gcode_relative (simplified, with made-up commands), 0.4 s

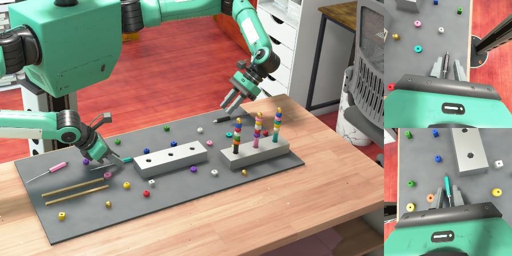R 513 -159 29, 19 64 -74, 96 -28 0, 24. L 558 279 59, -21 -64 -74, -95 31 1, 30. Camera 1613 -985 1035, -58 60 -54, 70 71 4

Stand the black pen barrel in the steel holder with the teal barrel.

T1 G91 G1 X-0.4 Y0.0 Z-2.5
